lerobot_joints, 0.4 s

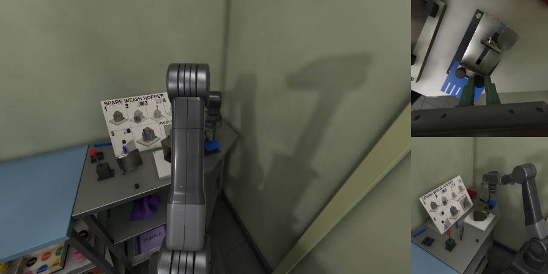R joints 14 43 67 0 70 119, 606 -208 78, 0 0 -100, 72 -69 0, 17. Torso joints 423. Base. Camera -82 -19 601, 79 -17 -59, -21 -98 0
{"j1.pos": 14.5, "j2.pos": 43.1, "j3.pos": 66.8, "j4.pos": 0.1, "j5.pos": 69.9, "j6.pos": 119.5, "grip.pos": 15, "t1.pos": 423.5, "forward.pos": 0.0, "left.pos": 0.0, "turn_left.pos": 0.0}

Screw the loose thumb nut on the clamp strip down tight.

{"j1.pos": 14.5, "j2.pos": 43.0, "j3.pos": 66.9, "j4.pos": 0.1, "j5.pos": 69.9, "j6.pos": 142.4, "grip.pos": 9, "t1.pos": 423.5, "forward.pos": 0.1, "left.pos": 0.0, "turn_left.pos": 0.0}
